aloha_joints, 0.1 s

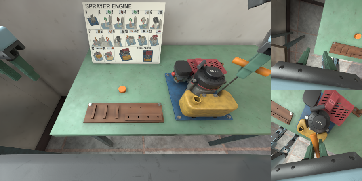R joints 147 62 -86 118 113 -106 16, 412 -294 207, 0 0 -100, 70 -72 0, 15. L joints 146 66 -89 119 -70 105 -125, 414 320 188, 0 0 -100, 0 -100 0, 44. Torso joints 327. Base. Head 0 54. Camera 212 0 397, 58 0 -81, 0 -100 0
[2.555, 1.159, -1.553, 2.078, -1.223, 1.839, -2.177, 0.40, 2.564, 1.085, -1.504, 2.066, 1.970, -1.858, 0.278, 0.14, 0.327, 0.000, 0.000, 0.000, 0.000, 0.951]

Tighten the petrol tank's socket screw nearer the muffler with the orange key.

[2.555, 1.159, -1.553, 2.078, -1.223, 1.839, -2.178, 0.40, 2.525, 1.084, -1.457, 2.065, 1.962, -1.875, -0.151, 0.00, 0.327, 0.000, 0.000, 0.000, 0.001, 0.950]
